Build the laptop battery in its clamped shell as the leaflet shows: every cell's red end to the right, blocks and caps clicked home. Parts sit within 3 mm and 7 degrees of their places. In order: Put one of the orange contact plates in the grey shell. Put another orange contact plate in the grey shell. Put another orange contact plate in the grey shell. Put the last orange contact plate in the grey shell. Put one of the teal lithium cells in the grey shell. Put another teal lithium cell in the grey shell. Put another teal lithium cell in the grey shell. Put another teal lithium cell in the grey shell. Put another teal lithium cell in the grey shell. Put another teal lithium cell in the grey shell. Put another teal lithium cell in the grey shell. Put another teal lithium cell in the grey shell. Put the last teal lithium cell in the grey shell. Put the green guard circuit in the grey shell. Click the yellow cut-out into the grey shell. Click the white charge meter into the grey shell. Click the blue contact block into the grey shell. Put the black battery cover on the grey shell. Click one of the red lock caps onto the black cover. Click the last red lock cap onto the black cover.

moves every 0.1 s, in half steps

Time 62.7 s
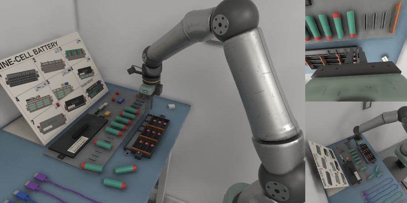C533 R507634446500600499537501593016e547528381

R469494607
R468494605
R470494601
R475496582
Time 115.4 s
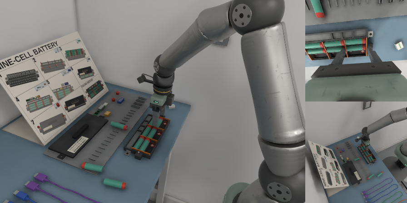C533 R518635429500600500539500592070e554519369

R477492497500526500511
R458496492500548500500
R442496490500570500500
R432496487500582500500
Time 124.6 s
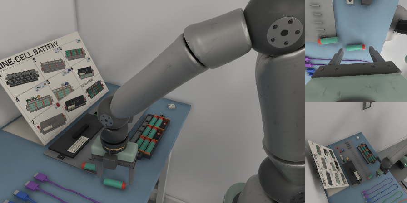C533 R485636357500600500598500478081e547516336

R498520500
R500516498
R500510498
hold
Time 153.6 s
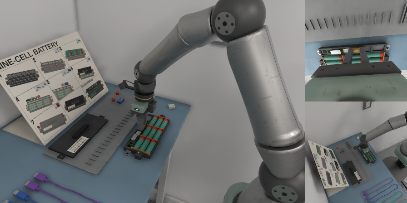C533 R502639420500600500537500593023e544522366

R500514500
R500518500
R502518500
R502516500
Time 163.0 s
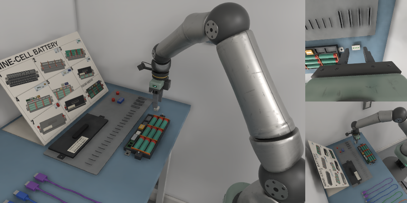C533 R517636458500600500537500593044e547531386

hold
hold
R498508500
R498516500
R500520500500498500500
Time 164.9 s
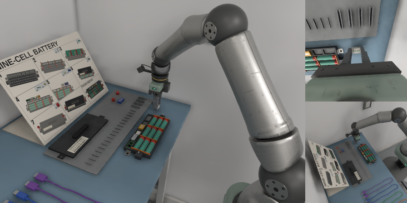C533 R517638457500600500536500593027e547532387

R488484469496500499500
R478490445495500497500
R469494426493502495500
R464494418493502495500
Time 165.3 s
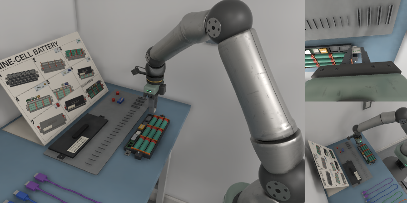C533 R511636444503600496537502593027e546528381

R464496418491500495500
R469496424491500495500
R475498435493500495500
R484502460
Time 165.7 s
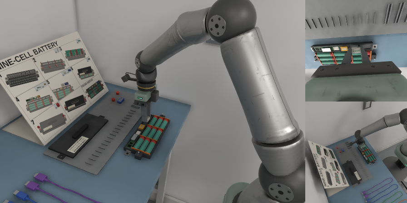C533 R505636429506599491537506593027e544525374

R494506485
hold
hold
hold
R498504500
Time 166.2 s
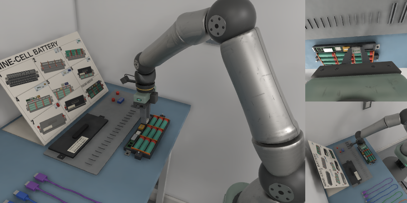C533 R505636428506599491537506593027e544525373

R498508500
R498508500
R500502502
hold
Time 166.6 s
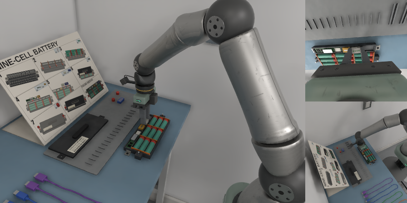C533 R505637428506599491537506593027e543526374

R499502504502502502500
R499502504507500505500
R500502500511500507500
R500502500511500507500
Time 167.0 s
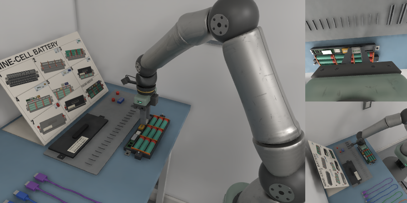C533 R504638428502600497537502593027e544524372

R502502498507500505500
R502502498505500503500
hold
hold
R500500500
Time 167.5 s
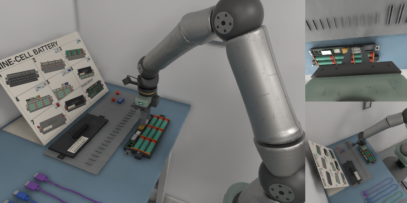C533 R505638428500600500537500593027e546523370

hold
R500500500500500500510
R500500500500500500506
hold
hold
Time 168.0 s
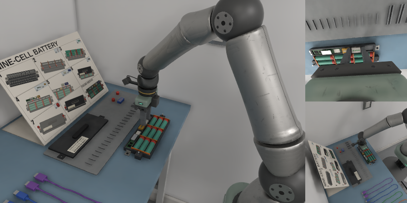C533 R505638428500600500537500593033e546523371

hold
hold
R500496500
R500494500
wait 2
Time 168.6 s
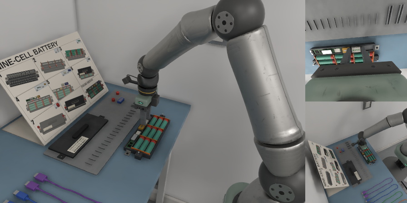C533 R505637428500600500537500593033e546523370

R502500500500500502476
hold
R500498500500500500500
hold
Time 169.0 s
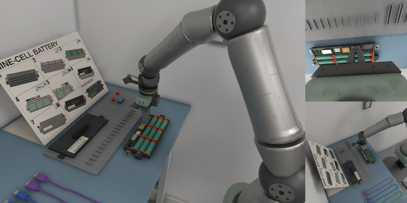C533 R505637428500600500537500593008e547523370

R500502500
R500508500
R500514500
R500516500
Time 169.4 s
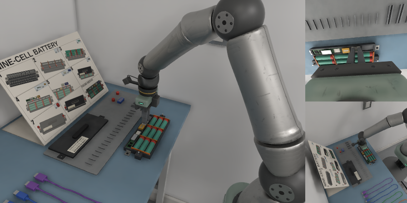C533 R505638428500600500537500593008e546523370

R500522500
hold
hold
R500510500
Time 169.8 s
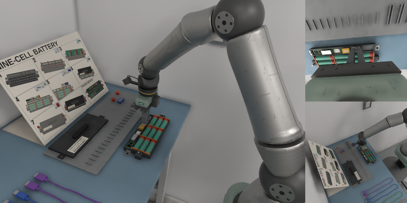C533 R505638428500600500537500593008e546523371

R500502500
R500500500
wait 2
R500490500
R498482502
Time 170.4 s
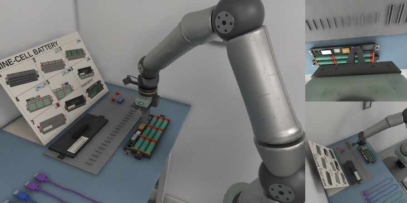C533 R505637428500600500537500593008e546523370

R488484516
R476492534500500500540
R460496558500500500540
R446498576500498500540
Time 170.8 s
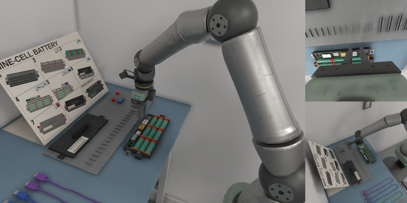C533 R499634435500600500537500593038e543526374

R440500587500498500514
R440498589
R440498589
R440500587
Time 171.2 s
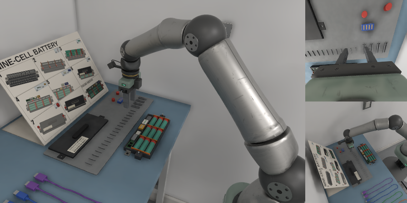C533 R486634455500600500536500593052e534540387

R448500574
R459500556500498502500
R478502533
R492506513
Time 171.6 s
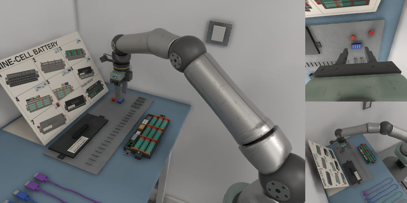C533 R477634467500600499536501593052e529555397

R496504503502500500500
hold
hold
hold
hold
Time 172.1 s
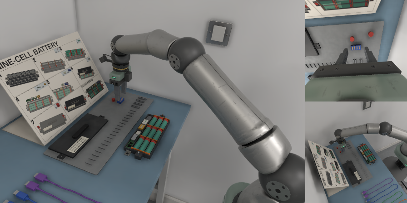C533 R477635468500600500536500593052e529555397

R500508500500502500500
R500516500
R500520500500502500500
R500520498
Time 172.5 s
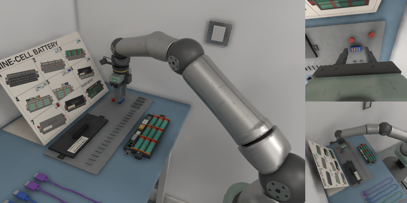C533 R477638468500600500537500593052e528556397

R500516498500502500500
R500510500
hold
hold
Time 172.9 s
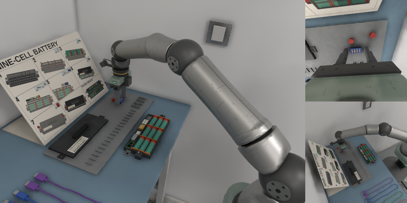C533 R477640467500600500538500593052e528557397

R500500500500500500474
hold
hold
hold
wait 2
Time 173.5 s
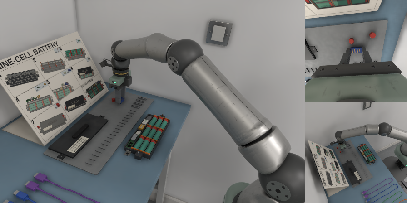C533 R477640467500600500538500593035e528557397

R500486500
R502476498
R516478484e506470483
R535488465498500498500e512452470
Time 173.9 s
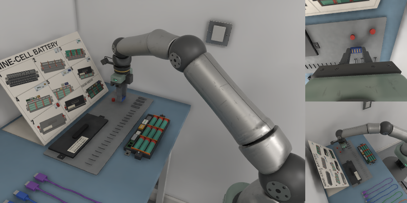C533 R479636465500600500538500593035e529554395

R558490441495500497500e524432458
R578496424493500495500e533422451
R587498415493500493500
R587500415493498493500
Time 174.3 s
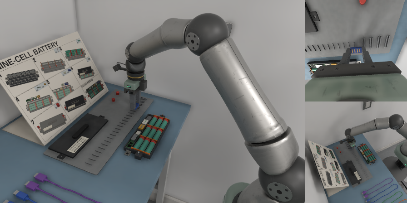C533 R496636448504600496538503593035e536537385

R580500424493498495500
R565500434493500495500
R541502460
R516506484
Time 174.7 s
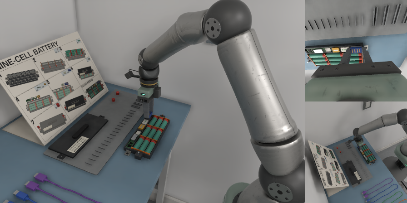C533 R508636437506600493537505593035e544528377

R504506497
hold
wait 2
R500504500
R500508500
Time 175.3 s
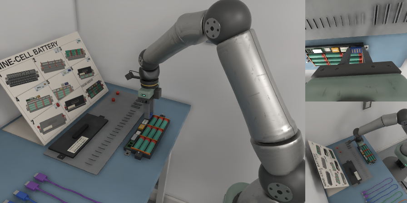C533 R508637437506600492537505593035e543528377

hold
R500502502
R498500502
R498500502505500503500
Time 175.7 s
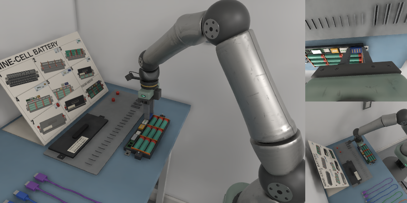C533 R508638437506600492537505593035e543528378

R498502502509500507500
R500502500511500509500
R502502498509500507500
R502500498505500503500
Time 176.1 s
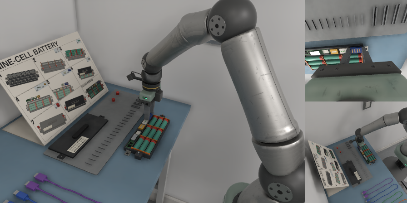C533 R508638437501600499537500593035e545526375

hold
R500502500500500500500
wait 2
R500500500500500500510
R500500500500500500506
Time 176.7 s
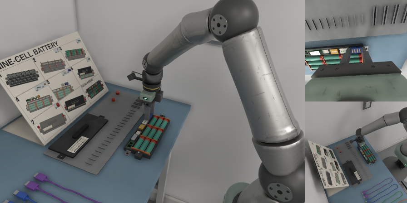C533 R508638437500600500537500593045e546525375

hold
hold
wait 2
R500496500
R500494500
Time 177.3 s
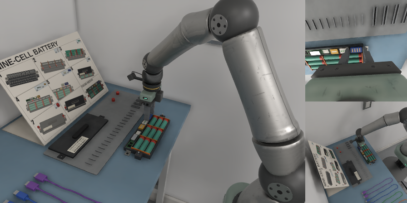C533 R508638437500600500537500593041e546525375

hold
R500498500
R500500500500500500475
R500500500
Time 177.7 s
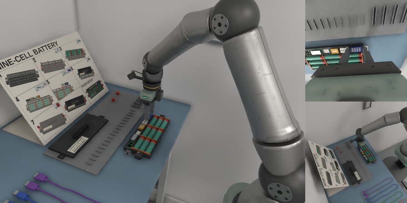C533 R508637437500600500537500593032e546525375

hold
hold
hold
R500508500
R500514500
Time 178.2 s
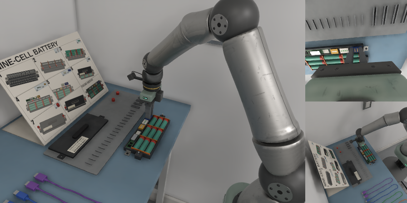C533 R508638437500600500537500593016e546525375

R500516500
R500522500
hold
hold
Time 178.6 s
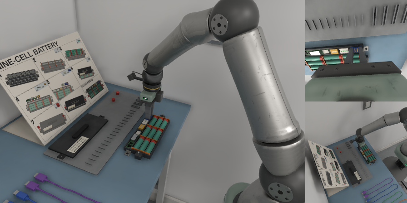C533 R508638437500600500537500593016e546525375

R500510500
R500502500
R500500500
hold
hold
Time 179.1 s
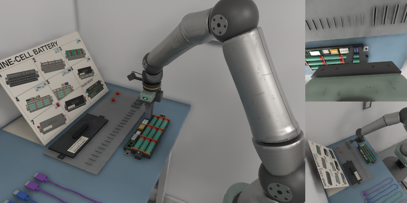C533 R508638437500600500537500593016e546525375

R500490500
R498482500
R489484495
R474492489500500500540
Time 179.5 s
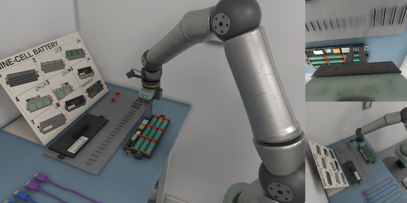C533 R507635436500600500537500593016e546524374

R448496477500500500540
R425498466500500500540
R408498461500500500540
R401498457500500500536
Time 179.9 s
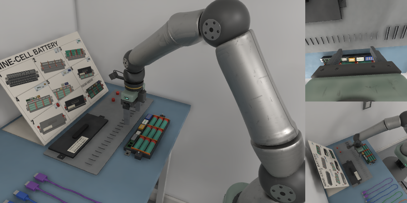C533 R489634429500600500537500593094e540527371

R399498456
R399498456
R397498456
R399498456
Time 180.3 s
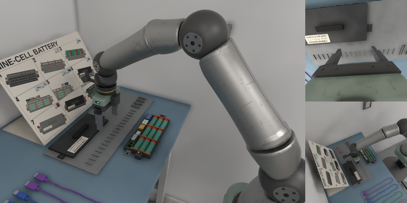C533 R467634419500600500537500593094e530532368

R403498457
R410498460
R427498470
R451498481
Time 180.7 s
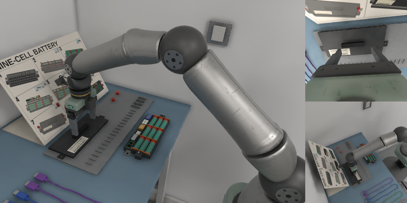C533 R449633411500600500537500593094e520540365

R477502491
R491508495
hold
R500502500
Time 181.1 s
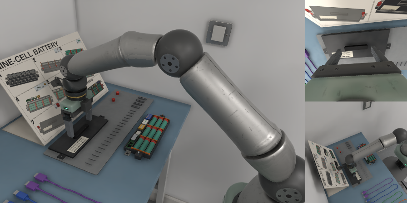C533 R447634410500600500537500593094e518542365

hold
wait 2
R500508500
R498516500
R498520500
